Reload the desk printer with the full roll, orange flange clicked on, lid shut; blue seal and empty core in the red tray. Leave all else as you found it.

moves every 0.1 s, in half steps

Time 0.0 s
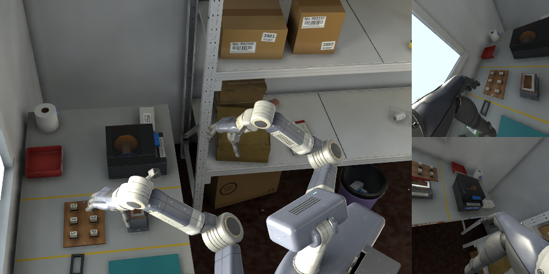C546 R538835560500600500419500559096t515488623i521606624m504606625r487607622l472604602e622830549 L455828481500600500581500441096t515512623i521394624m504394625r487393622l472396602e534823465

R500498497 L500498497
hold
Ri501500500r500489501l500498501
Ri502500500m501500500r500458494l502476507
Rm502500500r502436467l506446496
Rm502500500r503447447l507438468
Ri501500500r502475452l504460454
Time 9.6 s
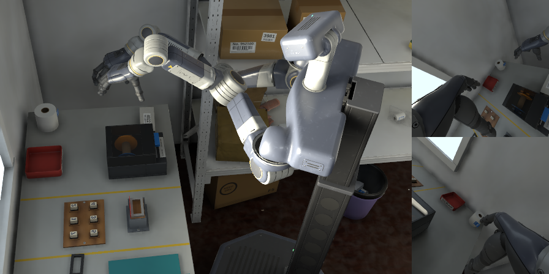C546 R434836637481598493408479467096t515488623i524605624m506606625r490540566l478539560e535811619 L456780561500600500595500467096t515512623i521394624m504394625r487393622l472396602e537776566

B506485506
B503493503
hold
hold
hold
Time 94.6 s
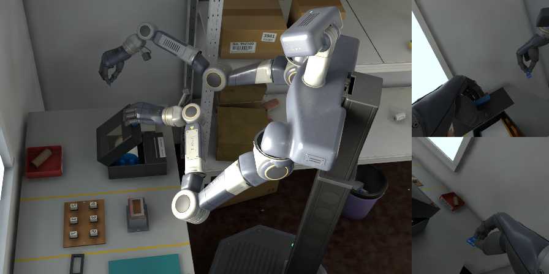C546 R433836638480598492409479465000t515542624i524553625m507553625r490543556l478542551e533811622 L461830583447579531584555502032t515477625i521430625m504430625r488429622l473427609e512834494

L566562513484500530500e534534502
L557566513484500530500e530530503
L548566511486500529500e524524505
L536558507489500524500e518518508
L527548505491498519500e514512509
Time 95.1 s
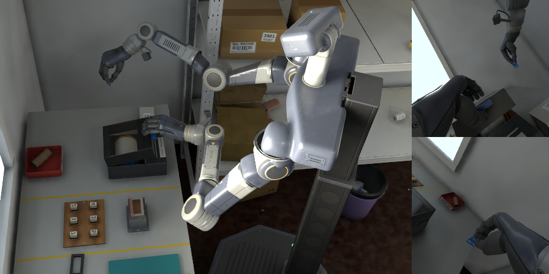C546 R433836638480598492409479465000t515541624i524553625m506553625r490543556l478542551e533811622 L475847586428565522566575493032t515477625i521430625m504430625r488429622l473427609e520841495

L518536502492498515500t500499499e509508510
L513528502494498511500e505506509
L508520500497498508500e503504506
L507514502498500504500
L506510500499500501500
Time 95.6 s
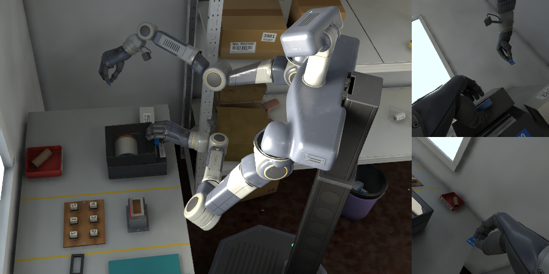C546 R433836638480598492409479465000t515541624i524553625m506553625r490543556l478542551e533811622 L478854587421559518558581490032t515477624i521430625m504430625r488429622l473427609e522843497

L504506499497500503500t499499500
L504504499
L503504500500500503500
L501504499
L501504499
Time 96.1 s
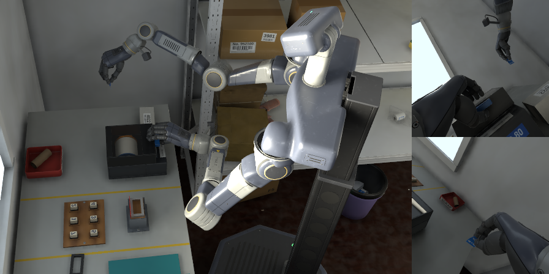C546 R433836638480598492409479465000t515541624i524553625m506553625r490543556l478542551e533811622 L478856587420557517556582490032t514477624i521430625m504430625r488429622l473427609e522843497

L501502499499498501500
L504502499
Lt501500500
hold
hold
L510498499
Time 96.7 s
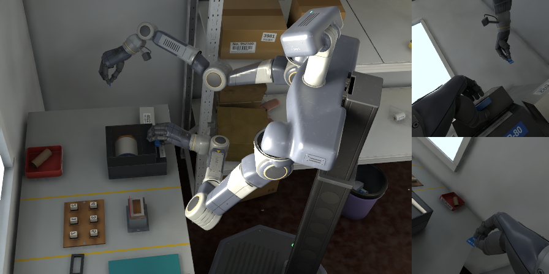C546 R433836638480598492409479465000t515541624i524553625m506553625r490543556l478542551e533811622 L479856586419557516556582490031t515476624i521430625m504430625r488429622l473427609e522844498

L520496498
Rt502509497i498495498 L533492494
L543486485500502497500t500505500i500496500m500496500r500496500l500496500
L540466461499502493500e502496463
R506498497501500499500 L527444435496502487500t500504500e493482439
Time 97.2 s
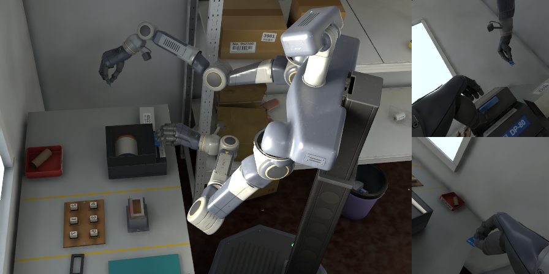C546 R433836638480598492409479465000t516541624i523553625m506553625r490543556l478542551e533811622 L487851581422560517559580488039t515480624i521426625m504426625r488425622l473424609e524845494

R519502491 L511436411495502483500e490472417
R536504483502500496500 L499438398495500483500e492462405
R564510472505500490500 L482450389496496484500e500456400
R587512464506500489500 L468464385496490484500e510450396
R599516461506500486500 L461476386498488486500e523446398
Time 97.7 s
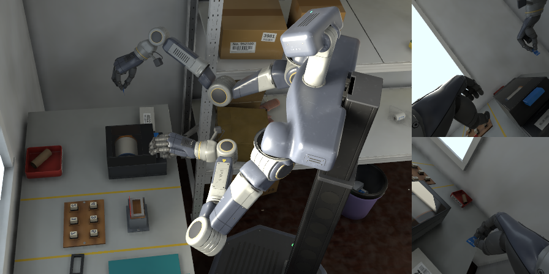C546 R448838632487599496407486465000t516541624i523553625m506552625r490543556l478542551e538824617 L483838552431572512571570488040t515481624i521426625m504426625r488425622l473423609e524834468

R597514463506500486500 L461480395499488487500e533444405
R575512472503500489500 L471486418499490490500
R550508481502500493500 L481490447497494494500
R524506491500500494500 L490494474497496497500
hold
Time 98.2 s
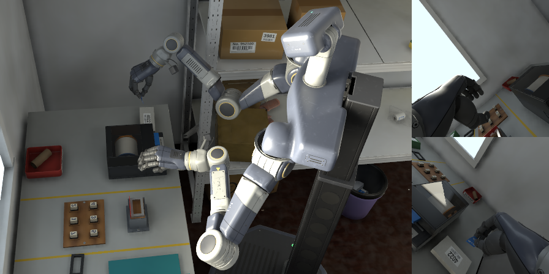C546 R463841626494600499407494465000t516541624i523553625m506552625r490543556l478542551e546835612 L477836536436577507576564492040t515481624i521426625m504426625r488425622l473423609e531824451

hold
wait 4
R501498501 L501498501
hold
hold
hold
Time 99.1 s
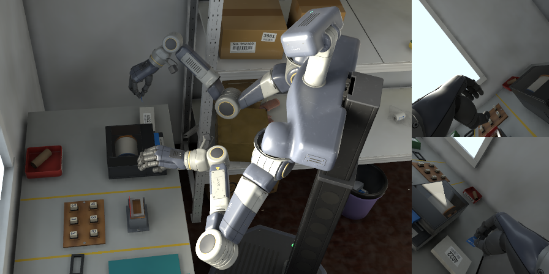C546 R462841626494600499407494465000t516541624i523553625m506552625r490543556l478542551e545834612 L477836536436576507576564492040t515481624i521426625m504426625r488425622l473423609e530824452

B502501501
B510505506
L501500501 B520510512
B530515518
B538520522
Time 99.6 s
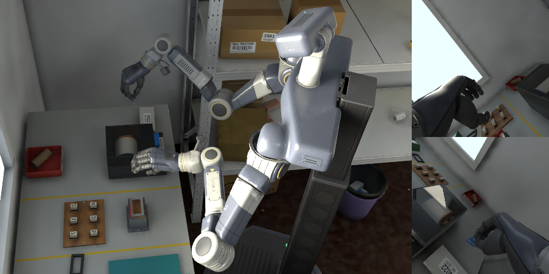C546 R452840621494600498408494462000t516541624i523553625m506552625r490543556l478542551e535834609 L470835531435576504576565494040t515481624i521426625m504426625r488425622l473423609e525824448

Rt501508497 B545524526
B550526529
B552527531
Rt501509497 B552527532
B551527531
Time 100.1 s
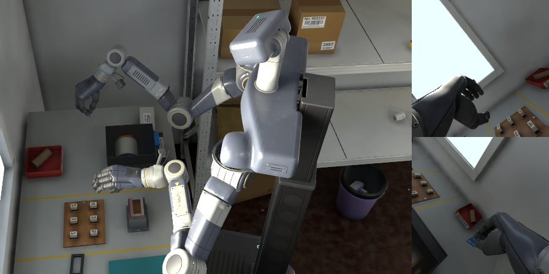C546 R414841597495600498413494452000t515541624i523553625m506552625r490543556l478542551e499834595 L442836510436577497576564503040t515481624i521426625m504426625r488425622l473423609e507824434

B547525528
B541522524
B533517520
B525512515
B515507509
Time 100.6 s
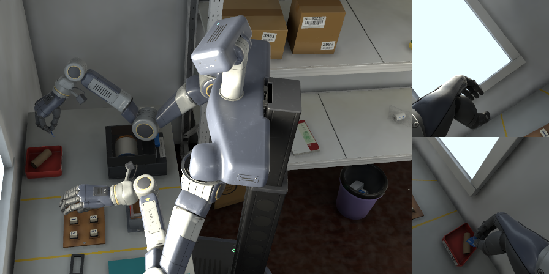C546 R387841576495600498417495444000t515541624i523553625m506552625r490543556l478542551e472835582 L422836491436577492576564510040t515481624i521426625m504426625r488425622l473423609e494824422

hold
hold
hold
hold
hold
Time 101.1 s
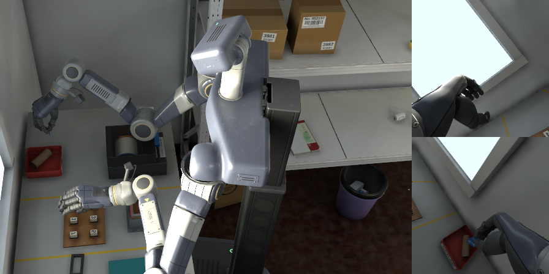C546 R387840575494600497417494444000t515541624i523553625m506552625r490543556l478542551e470834581 L422836491436576492576565510040t515481624i521426625m504426625r488425622l473423609e493824421

hold
hold
hold
hold
hold
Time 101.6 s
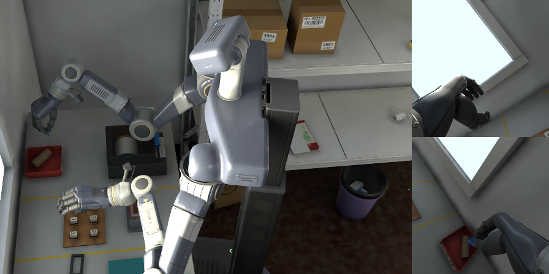C546 R386840575495600497417494444000t515541624i523553625m506552625r490543556l478542551e470834581 L421836491436576492576564510040t515481624i521426625m504426625r488425622l473423609e493824421

R501518504501490499500
R502536509501478499500
R502552511503470497500
R502560514503464497500
R505564514503462497500
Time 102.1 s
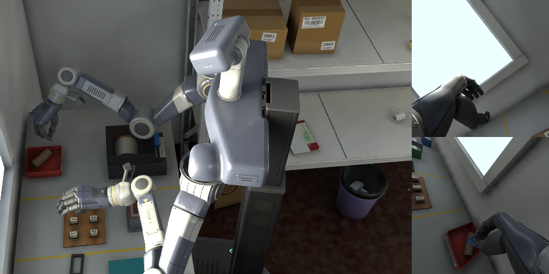C546 R386851577497600499431497428000t515541624i523553625m506552625r490543556l478542551e470834584 L421836491436576492576564510040t515481624i521426625m504426625r488425622l473423609e493824421

R505564514503462497500
R504564513503462497500
R504562513503464497500
R502556511503470497500
R503550506501478499500t500507498i500496499
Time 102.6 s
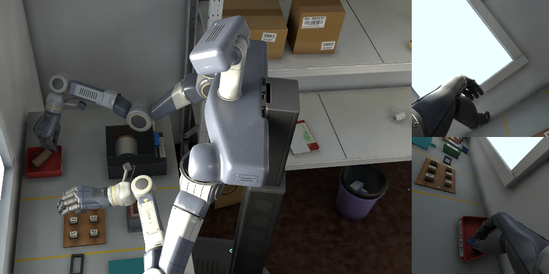C546 R387869580501600501459501409000t515541624i523553625m506552625r490543556l478542551e467831590 L421836491436576492576564510040t515481624i521426625m504426625r488425622l473423609e493824421

R503538503500488500500t500502499i500499499m500499499
R501530499t500499500i500501500m500501500
R498520489501500501500t500498500i500503500m500502500
R495516480t500497500i500504500m500504500
R495516477t500496500i500505500m500505500
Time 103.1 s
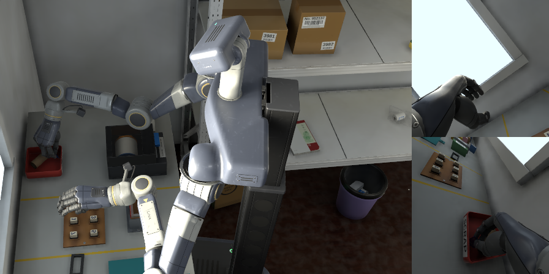C546 R386877578501600501464502407001t515539624i524555625m506554625r490543556l478542551e467830590 L422836491436576492576564510040t515481624i521426625m504426625r488425622l473423609e493824421

R494516478500500500500t500496500m500506500r500498504l500499504
R494514481m500505500r500499504l500499503
R495514486m500502500r500498507l501498506
R499514490t500499500l501500503
R500510494t500495500i500505500m500503500r500500504l500500503
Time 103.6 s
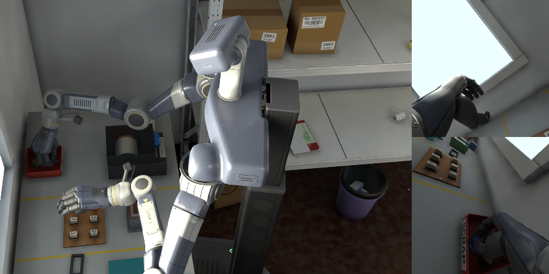C546 R384881574501600502464502407010t515535624i524559625m506560625r490541562l478540556e465829588 L421836491436576492576564510040t515481624i521426625m504426625r488425622l473423609e493824421

Rt500492500i500508500m500507500r500500502l500500502
R501504499t500491500r500500502
R503502500t500492500i500504500
Rt500493500r500500502l501500501
R504502499
